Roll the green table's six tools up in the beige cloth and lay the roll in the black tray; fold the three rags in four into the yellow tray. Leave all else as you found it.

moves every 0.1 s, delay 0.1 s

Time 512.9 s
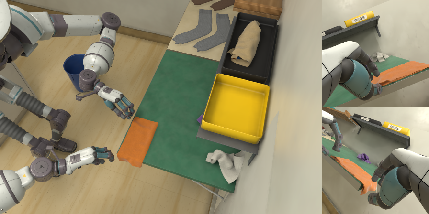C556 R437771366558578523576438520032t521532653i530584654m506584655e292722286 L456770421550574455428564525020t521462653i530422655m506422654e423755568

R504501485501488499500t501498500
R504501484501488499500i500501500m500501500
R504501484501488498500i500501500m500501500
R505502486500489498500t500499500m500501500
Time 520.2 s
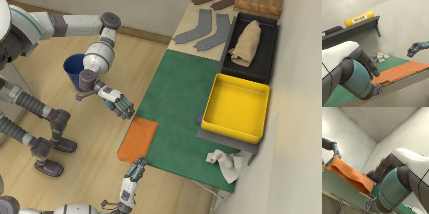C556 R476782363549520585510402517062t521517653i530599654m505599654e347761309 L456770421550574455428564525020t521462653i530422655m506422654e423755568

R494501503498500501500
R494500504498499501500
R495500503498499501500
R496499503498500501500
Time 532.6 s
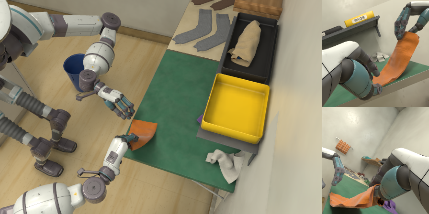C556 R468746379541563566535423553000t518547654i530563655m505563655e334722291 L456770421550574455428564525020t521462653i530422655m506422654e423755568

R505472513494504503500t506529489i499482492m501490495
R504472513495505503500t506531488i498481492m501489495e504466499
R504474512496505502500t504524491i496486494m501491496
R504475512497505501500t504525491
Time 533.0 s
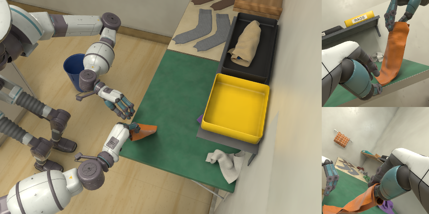C556 R470734384542570558541428556000t519548654i532562655m504562655e336709291 L456770421550574455428564525020t521462653i530422655m506422654e423755568

R503479511500506500500t505524491m502492496
R503479510502508498500t504517494i497490496m502494497
R503480509504510497500t504516495i497491496
R503481509505512497500
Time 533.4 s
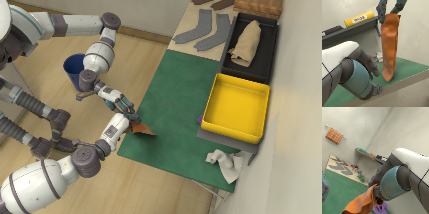C556 R472726388549568554546427550000t519548654i530562655m506562655e336704291 L456770421550574455428564526020t521462653i530422655m506422654e423755568

R503482509506513497500t504518495i499489496
R502482509505513497500
R503483509504513498500
R503483509504513499500t504521493i499487495m501493496
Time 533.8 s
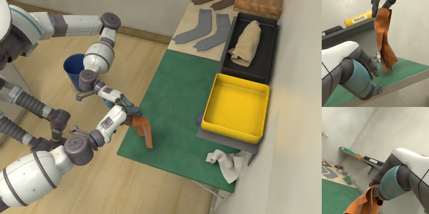C556 R473718391561563549552422535000t519547655i530563655m506562656e335703290 L456770421550574455428564526020t521462653i530422655m506422654e423755568

R503484510504513500500t504518494i499489496m501494497
R503484509503514501500t504521493i499487495m501493496
R504484509502514501500t504523491i498486494m500492495
R504484509500514502500t504526490i498484493m500491495
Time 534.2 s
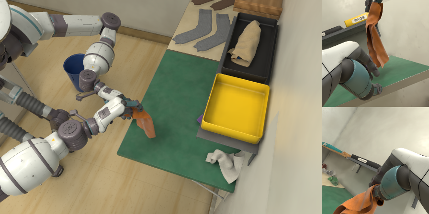C556 R475711395569561539558421521000t520548654i531562655m506562655e337695292 L456770421550574455428564525020t521462653i530422655m506422654e423755568

R505485509499514503500t504528489i498482493m501490495
R505484509498514504500t505531488i498480492m502490495
R505485508498514505500i495482492e517463514
R505485508498514505500i492486493e518461517
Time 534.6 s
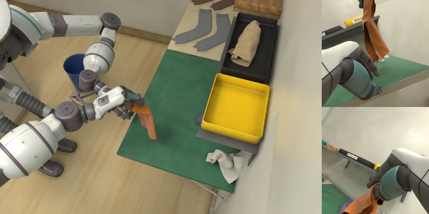C556 R477705397572565524565425510000t519548654i533560654m506562655e344682296 L456770421550574455428564525020t521462653i530422655m506422654e423755568

R506485507498514506500i495484493
R507486507497514507500i493487494m500489494
R508485507497514507500e523472521
R509485507497514507500i493486494e526481521
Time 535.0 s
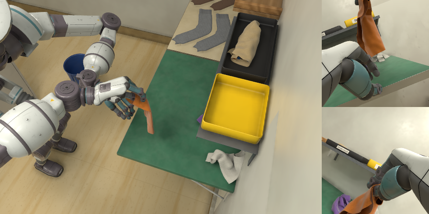C556 R480700399569572508572431498000t519548654i536558653m505562655e352669304 L456770421550574455428564525020t521462653i530422655m506422654e423755568

R510485507497513508500e528485523
R510486507496513509500e528487523
R509487506496513510500e529490524
R508488506497513510500e529493524
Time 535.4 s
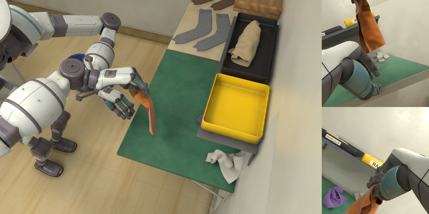C556 R483695401559580493579440487000t519549654i536559654m505563655e363664313 L456770421550574455428564525020t521462653i530422655m506422654e423755568

R508490505497514511500e530492527
R508492504497514513500e532496529
R506494504498512512500e525494525
R505496503498509510500e518492521
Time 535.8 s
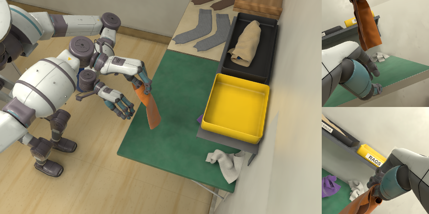C556 R485692402542589481585454473000t519549654i536559654m505563655e374661323 L456770421550574455428564525020t521462653i530422655m506422654e423755568

R502496501499505505500t505527490i493488495m502490495e510493514
Rt505524491i493489495m501491495e504497506
R500500500500501500500t504517494i494493497m501493497
Rt505515495m501493497
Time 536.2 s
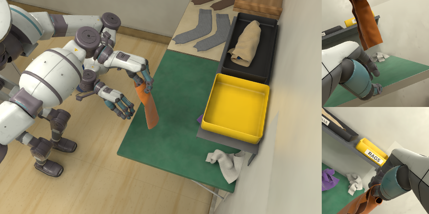C556 R485691402537590478585458470000t517549654i530561654m505564656e377660326 L456770421550574455428564526020t521462653i530422655m506422654e423755568

hold
hold
hold
hold
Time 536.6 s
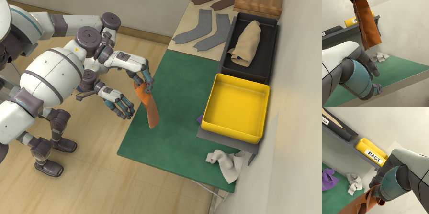C556 R486691402537590478585458469000t516548654i530561654m506564656e377660327 L456770421550574455428564525020t521462653i530422655m506422654e423755568

hold
hold
hold
hold
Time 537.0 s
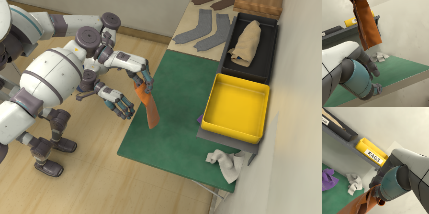C556 R486691402537590478585458469000t516548654i530561654m506564656e377660327 L456770421550574455428564525020t521462653i530422655m506422654e423755568

hold
hold
hold
hold
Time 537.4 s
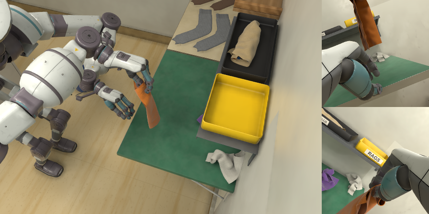C556 R486691402537590478585458469000t516548654i530561654m506564656e377660327 L456770421550574455428564525020t521462653i530422655m506422654e423755568

hold
hold
hold
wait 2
R501493500 L501498503m500499500
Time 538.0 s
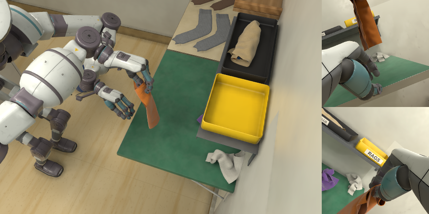C556 R486691402537590478585458469000t516548654i530561654m506564656e377660327 L456770421550574455428564525020t521462653i530422655m506422654e423755568

R502486500499501499500 L503495506500501500500t500501500i500499500
R503479501 L504492508
R504477502499502499500 L504491510500501501500m500499500
R504474501500502499500 L505491511
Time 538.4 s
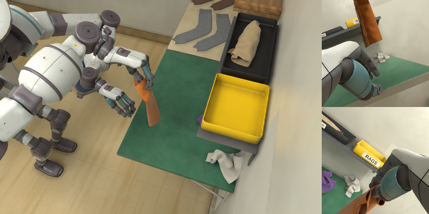C556 R487683402537590476584457468000t516548654i530561654m506564656e377657329 L458768424549574455428564526022t521463653i530421655m506421654e422752572

R504473501500502499500 L506491511501501501500t500501500i500499500m500499500
R504471501499502498500 L506490512501501501500m500499500e497482514
R505469501499502498500e505495509 L506489513500501501500m500499500e496481515
R505467501499502498500e506496510 L507489514500501501500
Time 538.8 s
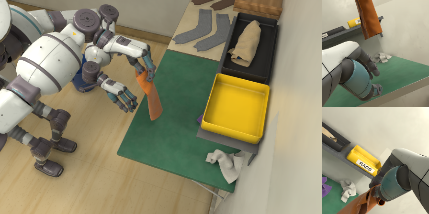C556 R489671403539589475582454466000t516548654i530561654m506564656e378653332 L460763429548575454427563528023t521464653i530420655m506420654e421745578

R506467501499502499500e504492511 L507489514500502501500t500501500i500499500m500499500
R506465502499503498500e504490513 L507488514501502501500
R505464502499503498500e509497513 L507487515501501501500m500499500
R505466502499503498500t506518495i499491497e509498513 L507487514500501502500
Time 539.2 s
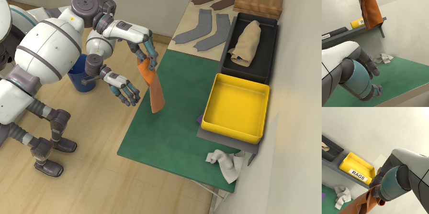C556 R491657403539588473580453464000t516548654i530561654m506564656e381651337 L463759435546576454427561530025t521465653i530419655m506419654e418739584

R506466500499502498500t506517495e504489514 L508488514500501502500t500501500i500499500m500499500
R506466501499502498500 L507488514501501501500
R504465501499503498500t506516495 L506487514501501501500m500499500
R504466502499503498500 L506489514500502501500
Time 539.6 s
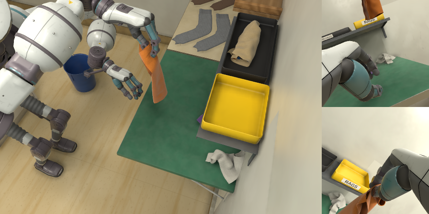C556 R493642403540587470578451461000t517548654i530562655m506564656e383646344 L466753441543578454426560531027t521466653i530418655m506418654e414732590

R505468502499502498500 L507489513t500501500i500499500m500499500
R505471501499502498500 L507490513500501501500
R505472500499502498500 L506490511
R504474500499502498500 L505491511501501501500
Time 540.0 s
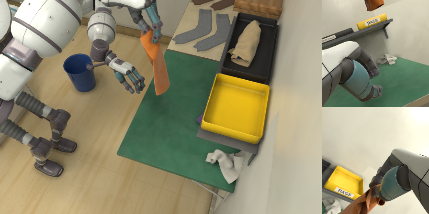C556 R495630404541585468576449459000t517548654i530561655m506564656e383641350 L469749446542578453426559532028t521466653i530418655m506418654e410727595

R504476501 L505491510t500501500i500499500m500499500
R503479501499501499500 L505492509500501501500
R503482501499501499500 L503494507
R502490501 L502497504
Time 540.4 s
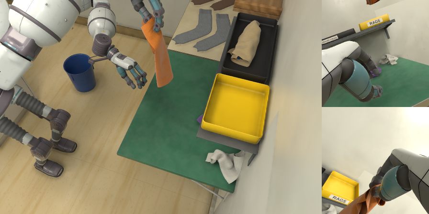C556 R497620404541585467574447459000t517548654i530561655m506564656e384637355 L470746450540579453426558534030t521467653i530417655m506417654e407723598

R501496500500501499500
R500500499
hold
hold
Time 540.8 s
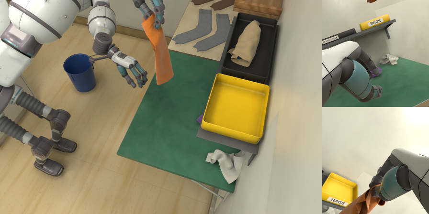C556 R497620404542584466574447458000t517548654i530561655m506564656e384637356 L471746450540579453426558534030t521467653i530417655m506417655e407723598

hold
hold
B504500500
L500500500 B517500500
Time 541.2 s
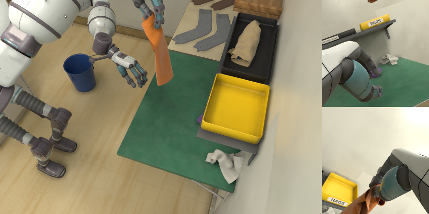C556 R497619404542584466573447458000t517548654i530561655m506564656e384637356 L471746450540579453426558534030t521467653i530417655m506417655e407723598

B533500500
B546500500
Rt506518495 B550500500
Rt506516495 B545500500
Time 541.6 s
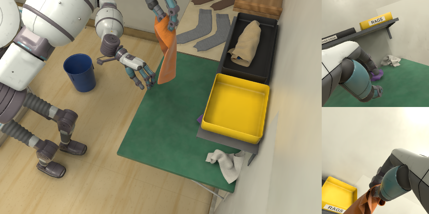C556 R513620398542584466574447458000t517548654i530562655m506564656e400637350 L487746445540579453425558534030t521467653i530417655m506417654e422723593

B532500500
B514500500
hold
hold
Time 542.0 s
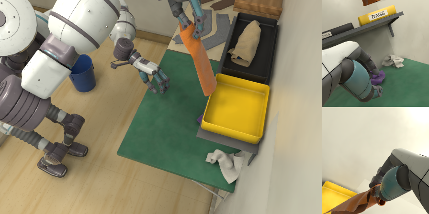C556 R522620396541585466574447458000t517548654i530561655m506564656e408637348 L495746442540579453425557534030t521467653i530417655m506417655e431723590

hold
hold
hold
hold
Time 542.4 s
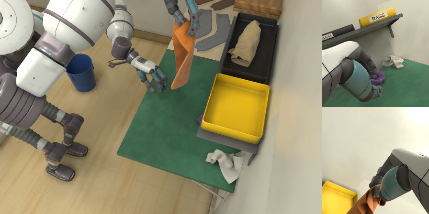C556 R521620396542584466574447458000t517548654i530561655m506564656e407637348 L494746442540579453426558534030t521467653i530417655m506417655e430723590

hold
hold
hold
hold
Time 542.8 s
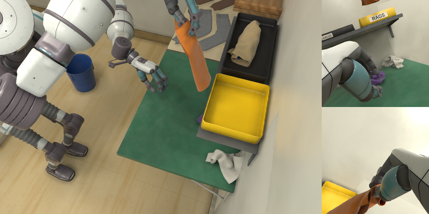C556 R520619396542584466573447458000t517548654i530561655m506564656e407637348 L494746442540579453426558534030t521467653i530417655m506417655e430723590

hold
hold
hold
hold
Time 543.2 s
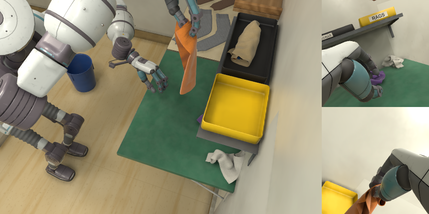C556 R520620396542584466573447458000t517548654i530561655m506564656e408637348 L494746442540579453426558534030t521467653i530417655m506417655e430723590

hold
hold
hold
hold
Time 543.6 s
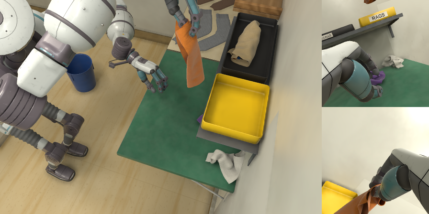C556 R520620396542584466573447458000t517548654i530561655m506564656e407637348 L494746442540579453426558534030t521467653i530417655m506417655e430723590

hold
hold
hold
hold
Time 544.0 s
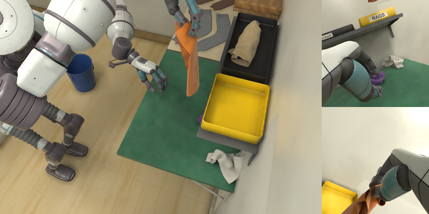C556 R520620396542584466573447458000t517548654i530561655m506564656e407637348 L494746442540579453426558534030t521467653i530417655m506417655e430723590

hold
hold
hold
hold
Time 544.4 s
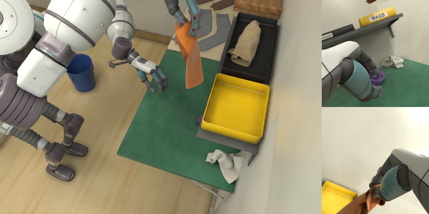C556 R520620396542584466573447458000t517548654i530561655m506564656e407637348 L494746442540579453426558534030t521467653i530417655m506417655e430723590

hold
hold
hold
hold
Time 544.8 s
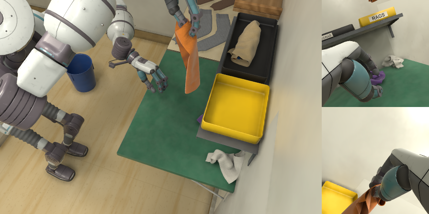C556 R520620396542584466573447458000t517548654i530561655m506564656e407637348 L494746442540579453426558534030t521467653i530417655m506417655e430723590

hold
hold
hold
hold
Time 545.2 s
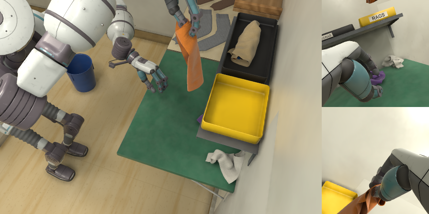C556 R520620396542584466573447458000t517548654i530561655m506564656e407637348 L494746442540579453426558534030t521467653i530417655m506417655e430723590

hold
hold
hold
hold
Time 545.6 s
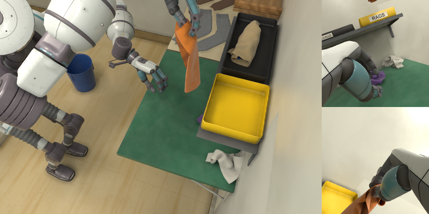C556 R520620396542584466573447458000t517548654i530561655m506564656e407637348 L494746442540579453426558534030t521467653i530417655m506417655e430723590

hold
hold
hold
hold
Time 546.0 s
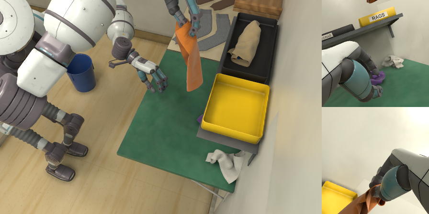C556 R520620396542584466573447458000t517548654i530561655m506564656e407637348 L494746442540579453426558534030t521467653i530417655m506417655e430723590

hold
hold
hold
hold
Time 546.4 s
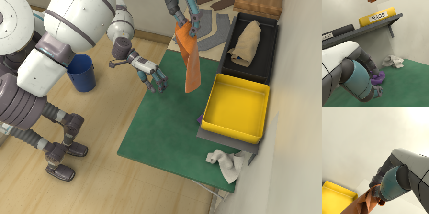C556 R520620396542584466573447458000t517548654i530561655m506564656e407637348 L494746442540579453426558534030t521467653i530417655m506417655e430723590

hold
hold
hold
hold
